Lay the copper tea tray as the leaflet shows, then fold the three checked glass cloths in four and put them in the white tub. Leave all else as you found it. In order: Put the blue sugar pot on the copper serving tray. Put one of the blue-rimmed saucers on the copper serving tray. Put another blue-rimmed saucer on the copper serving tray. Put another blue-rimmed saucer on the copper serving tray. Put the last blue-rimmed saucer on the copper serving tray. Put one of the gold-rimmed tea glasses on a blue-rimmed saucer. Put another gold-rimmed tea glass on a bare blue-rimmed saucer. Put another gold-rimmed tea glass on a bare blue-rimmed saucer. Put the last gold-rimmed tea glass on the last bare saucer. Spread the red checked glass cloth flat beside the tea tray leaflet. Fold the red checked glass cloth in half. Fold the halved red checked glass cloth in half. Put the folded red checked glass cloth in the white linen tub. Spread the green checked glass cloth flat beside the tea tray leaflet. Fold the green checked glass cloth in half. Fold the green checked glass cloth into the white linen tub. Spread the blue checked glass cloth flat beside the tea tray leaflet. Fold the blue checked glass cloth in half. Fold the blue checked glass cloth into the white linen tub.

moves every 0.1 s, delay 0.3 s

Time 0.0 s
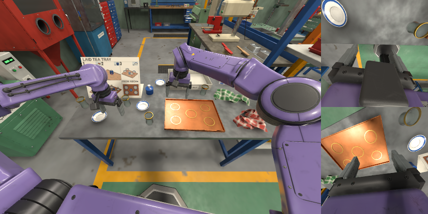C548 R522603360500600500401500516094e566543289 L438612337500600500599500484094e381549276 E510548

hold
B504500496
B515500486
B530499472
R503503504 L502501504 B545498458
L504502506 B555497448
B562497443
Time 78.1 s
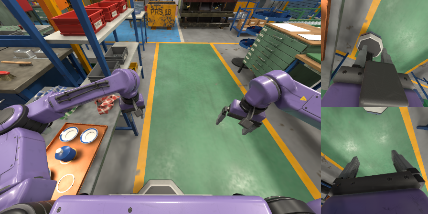C550 R575606308500600500411500545094e632563248 L470613324500600500595500531043e394573292 E500550

B490501500
B485501500
B480501502
B476500504
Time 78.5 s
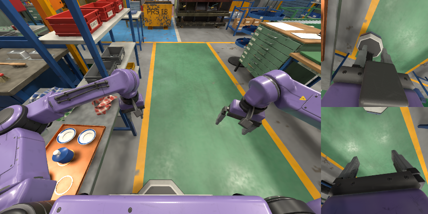C550 R575606308500600500411500545094e632562248 L469613324500600500595500531043e394573291 E500550

B471500506
B467500506
B463500505
B459500506
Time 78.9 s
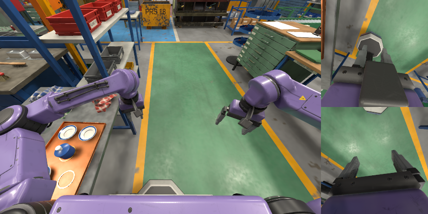C550 R574606308500600500411500545094e632562248 L469613324500600500595500531043e393573292 E500550

B454500506
B450499506
B446499506
B443499505
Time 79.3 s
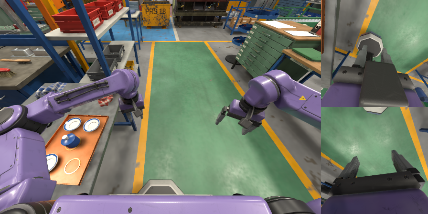C550 R574606308500600500411500545094e632562248 L469613324500600500595500531043e393573292 E500550

B439499502
B436499502
B434499502
B431499501
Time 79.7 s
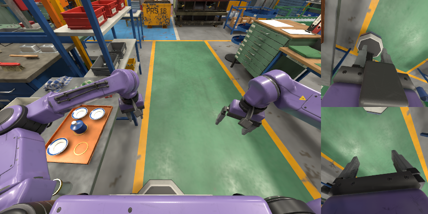C550 R575606308500600500411500545094e632562248 L469613324500600500595500531043e394573292 E500550

B429499500
B426499500
L500499499 B424499499
B422499498
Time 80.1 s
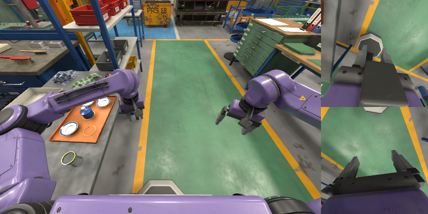C550 R574606308500600500411500545094e632562248 L469613324500600500595500531043e394573292 E500550

B421499498
B420499498
B419500498
B419500497
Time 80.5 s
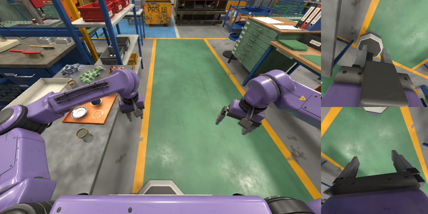C550 R574606308500600500411500545094e632562248 L469613324500600500595500531043e394573292 E500550

B419500498
B419500499
B418500499
B419500499
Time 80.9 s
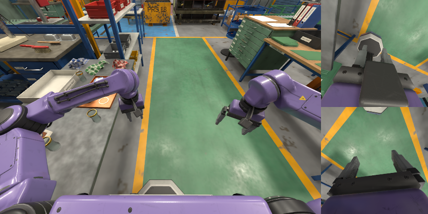C550 R574606308500600500411500545094e632562248 L469613324500600500595500531043e394573292 E500550

B420500500
B421500499
B422500500
B424500500
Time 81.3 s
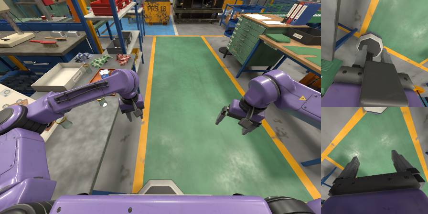C550 R574606308500600500411500545094e632562248 L469613324500600500595500531043e394573292 E500550

B426500500
B428500499
B431500499
B434500499
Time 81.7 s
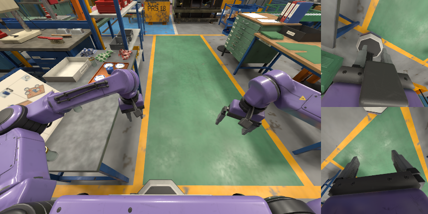C550 R574606308500600500411500545094e632562248 L469613324500600500595500531043e393573292 E500550

R500500501 B436500500
B439500500
B443500500
B447500500
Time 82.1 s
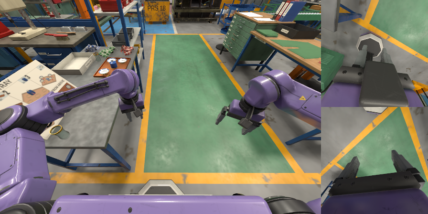C550 R574606308500600500411500545094e632562248 L469613324500600500595500531043e393573292 E500550

B450500500
B453500500
B458500499
B462500499
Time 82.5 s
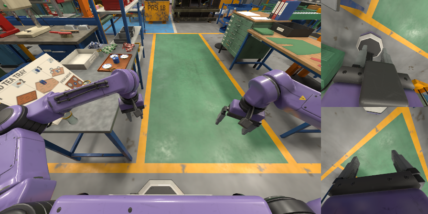C550 R574606308500600500411500545094e632562249 L469613324500600500595500531043e393573292 E500550

B467500500
B471500500
B475500500
B480500500
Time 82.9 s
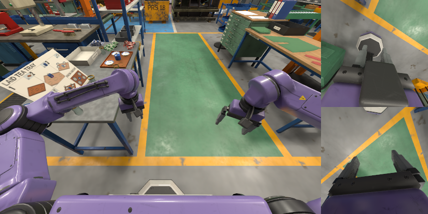C550 R574606309500600500411500545094e632562249 L469613324500600500595500531043e393573292 E500550

B485500500
B490500500
B494500500
B498500502
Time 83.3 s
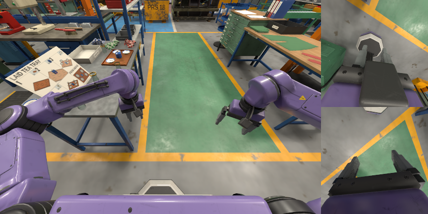C550 R574606308500600500411500545094e632562249 L469613324500600500595500531043e394573292 E500550

B500500508
B500500516
B500500526
B500500534
